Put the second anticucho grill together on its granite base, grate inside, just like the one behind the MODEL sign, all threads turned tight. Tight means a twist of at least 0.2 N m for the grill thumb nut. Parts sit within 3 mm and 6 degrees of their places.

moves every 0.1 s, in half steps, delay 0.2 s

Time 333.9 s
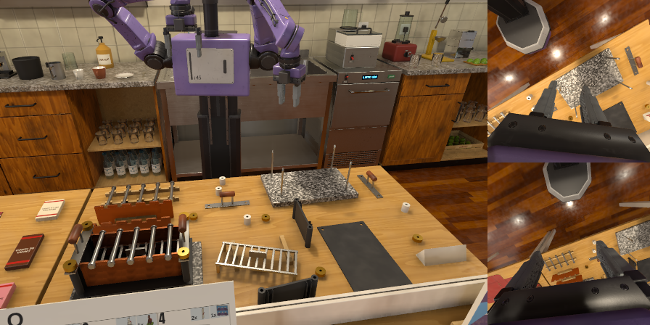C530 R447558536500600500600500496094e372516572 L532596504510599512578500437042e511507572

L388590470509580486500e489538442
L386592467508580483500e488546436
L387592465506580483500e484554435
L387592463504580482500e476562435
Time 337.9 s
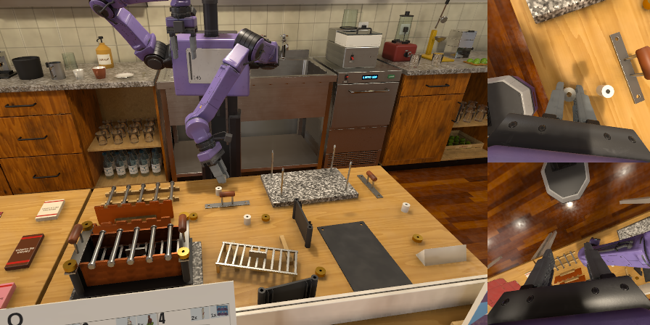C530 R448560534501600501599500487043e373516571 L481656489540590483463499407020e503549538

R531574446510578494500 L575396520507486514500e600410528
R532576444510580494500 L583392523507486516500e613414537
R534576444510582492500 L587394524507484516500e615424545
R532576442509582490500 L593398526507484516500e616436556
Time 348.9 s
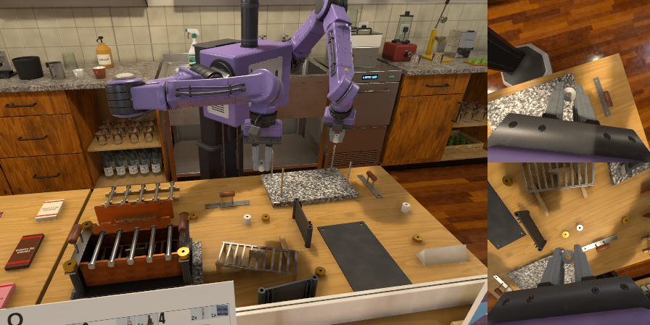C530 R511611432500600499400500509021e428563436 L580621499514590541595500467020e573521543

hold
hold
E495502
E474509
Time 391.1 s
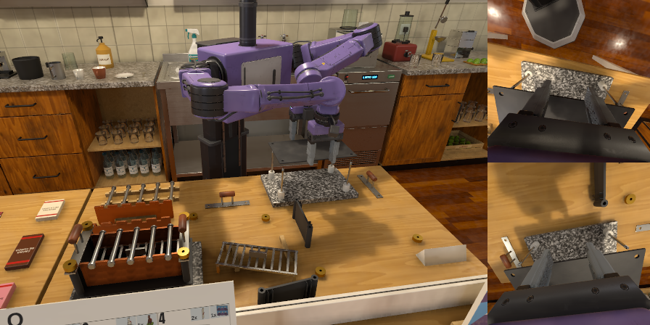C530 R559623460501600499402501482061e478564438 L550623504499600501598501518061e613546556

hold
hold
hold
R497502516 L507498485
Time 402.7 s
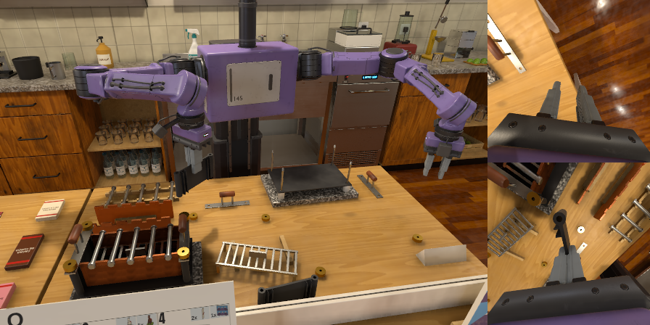C530 R462611430499600500422499563004e393562469 L644633453500600501589501454030e633565539

B511499416
B511499415
B510499417
B510499419
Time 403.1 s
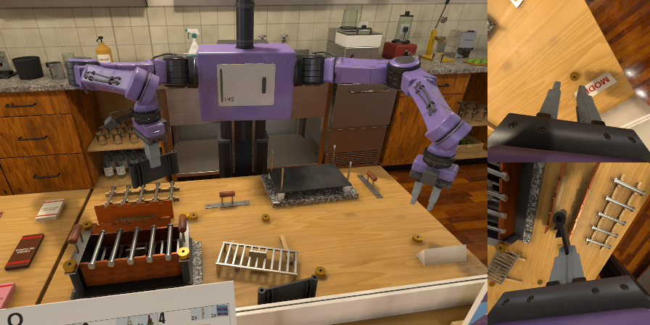C530 R430611439500600500443499582004e372562500 L611633411500600501573501431030e623565492

B510499420
B509499423
B509499427
B508499432
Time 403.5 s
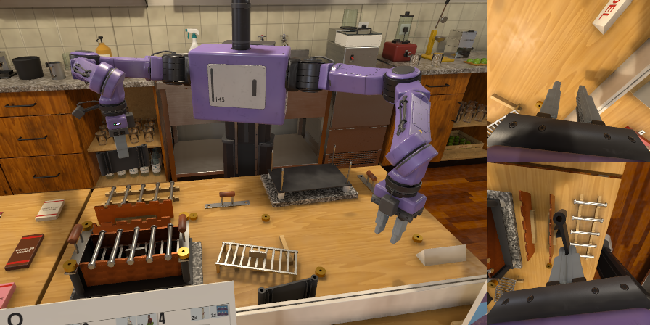C530 R408611452500600501461499592004e365562520 L579633386500600501557501418030e610565468

B508499438
B507499443
L503500500 B506499449
L503500500 B505499456
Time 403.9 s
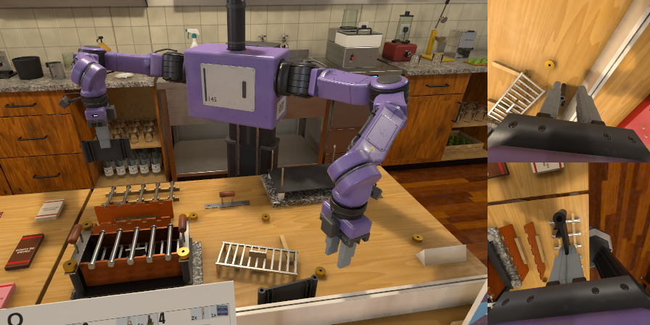C530 R389611470500600501482499598004e362562549 L542633369500600501538500407030e587565438

R503498500 B504499464
B503499471
L504500501 B502499479
R501498499 B501499487
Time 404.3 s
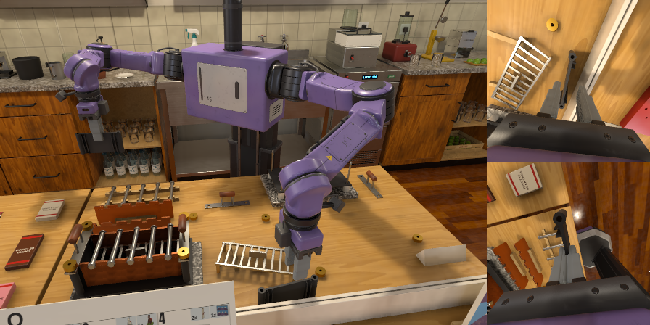C530 R382611479500600501492499600004e362562559 L524633363500600501528500404030e576565429

R501498498 L504500501
hold
hold
hold
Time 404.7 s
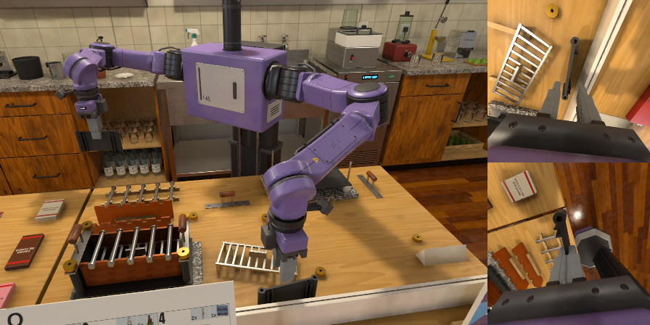C530 R380611482500600501495499600004e363562564 L519633362500600501526500403030e572565426

hold
L507506504 B500500500
L515516507500498500500
L521540510
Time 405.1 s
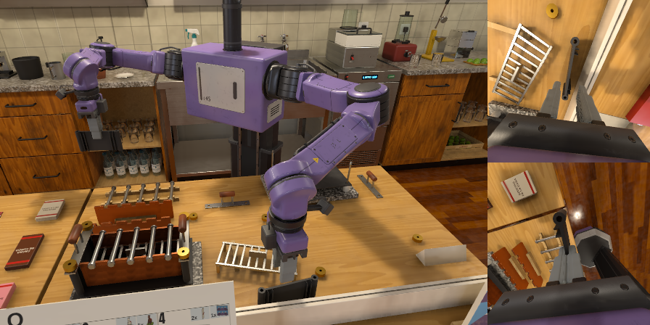C530 R380611482500600501495499600004e363562564 L519633362500600500525500403030e572565426

L519558509499496502500
L515570505
L506566502
L502550501
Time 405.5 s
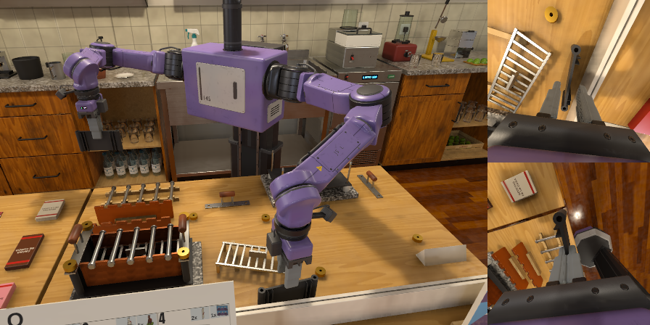C530 R380611482500600501495499600004e363562564 L522641364500600500527500404030e574566427

L500530500
L500514500
hold
hold
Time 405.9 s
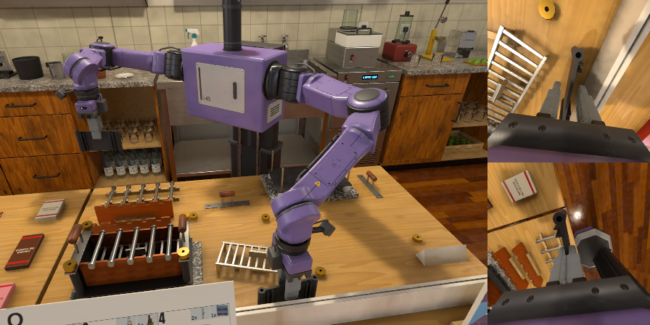C530 R380611482500600501495499600004e363562564 L523649364500600500527500404030e573569426

hold
L500500500500500500470
hold
hold
hold
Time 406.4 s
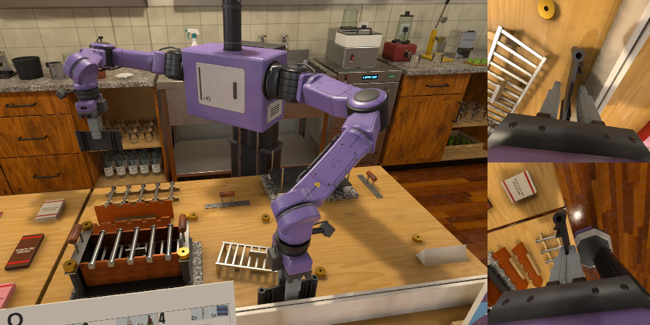C530 R380611482500600501495499600004e363562564 L523650364500600500527500404005e573569426

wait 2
R514498499500492500500 L500484503
R532496496500482500500 L497464503500504500500
R563494494500464500500 L492426506500508500500
R587494491500448500500 L487394512500514500500e516476512
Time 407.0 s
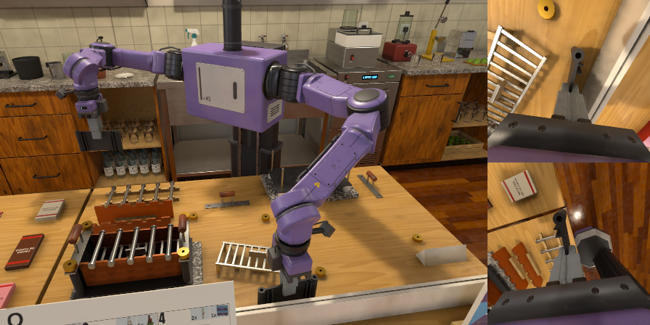C530 R380611482500600501494499600004e363562564 L523649364500600500527500404004e573569426

R604494490501440498500 L479368519500520500500e515474510
R604494490500438497500 L473358522500526500500
R584494491500450497500 L468354525501532498500
R559496496498464499500 L461356533501538498500
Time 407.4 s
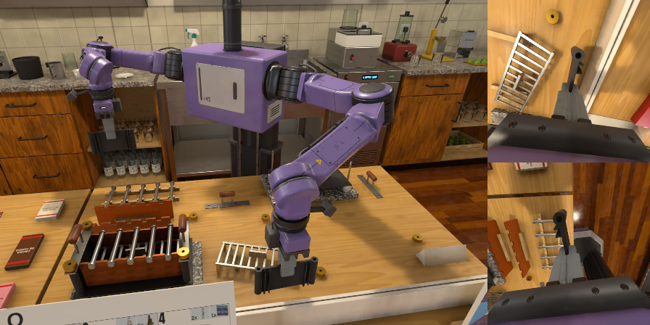C530 R396610480499600501462499593004e363559555 L520630366500600499518500402004e576563428

R531498498 L448366542501548498500
R513498500500492500500 L437380551500560500500
L426404561500570500500e472470492
L420428565500576500500e469476489
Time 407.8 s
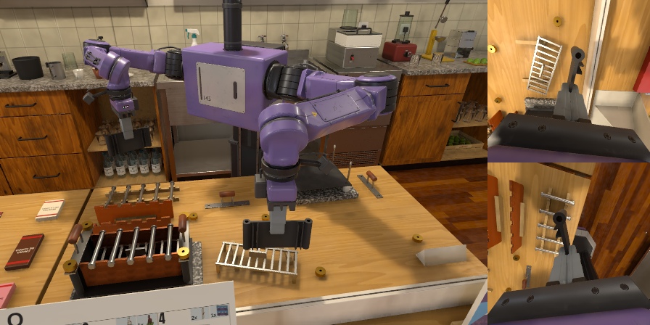C530 R407610479500600501444499583004e364558551 L513606372500600500493500400004e574556428

L417454568501580498500e462482486
L417472568501582498500e462486486
L416486570503582500500
L416492570502582501500
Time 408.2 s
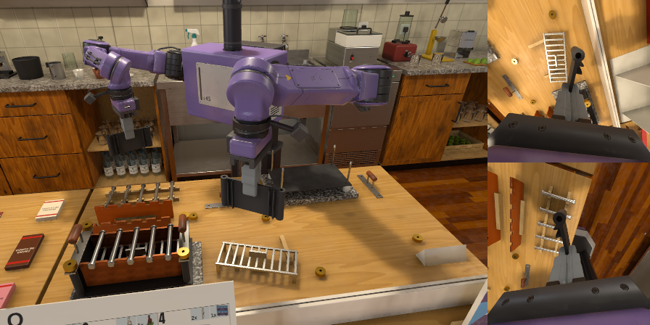C530 R407610479500600501444499583004e364558550 L500594382500600499455500411004e570553427

L416496570502582501500
L417498571500582500500
L417498571500580500500e443500483
L416500570502580501500e441506483
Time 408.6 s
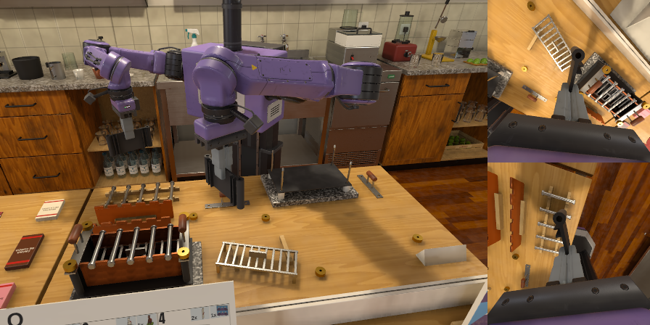C530 R407610479500600501444499583004e364558550 L485593394500600500417500445004e563551424

L417500568502580501500e435510483
L417504568502580501500
L419510570500580500500
L417518571502580501500
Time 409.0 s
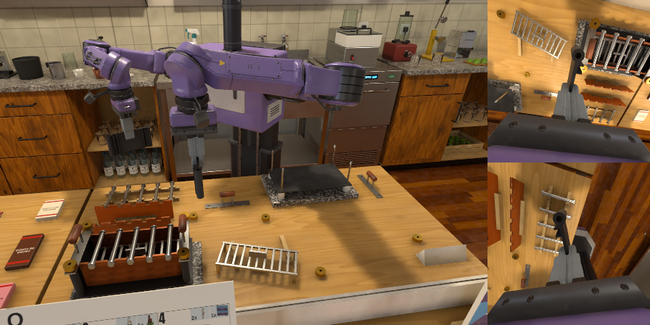C530 R407610479500600501444499583004e364558550 L470593407501600500400501492004e552551421

L417530568502582501500e423530491
L417542568500580503500e419542493
L420558565499578502500e419556496
L426566561499572502500
